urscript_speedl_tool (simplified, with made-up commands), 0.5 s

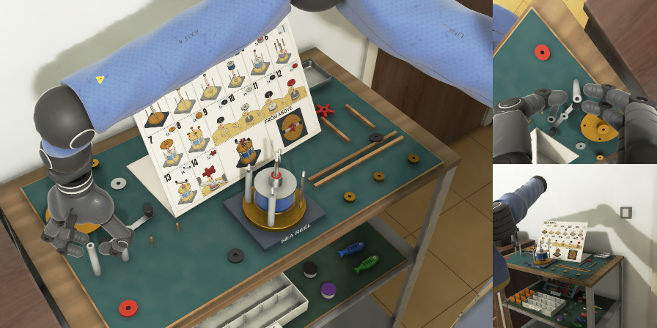R -275 954 698, -1 100 0, -99 -1 17, 24, tips 0 -24 159, 15 22 160, -15 23 160. Base. Camera 1039, 1 72 69, 100 -1 0

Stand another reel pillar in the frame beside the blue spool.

speedl(in_tool([0.000, 0.000, 0.000, 0.00, 0.00, 0.00]), a=5)
rq_move(243)
set_thumb([0.000, 0.013, 0.000])
set_index([0.000, -0.017, 0.000])
set_middle([0.000, -0.019, -0.002])
set_base([0.000, 0.000, 0.000])
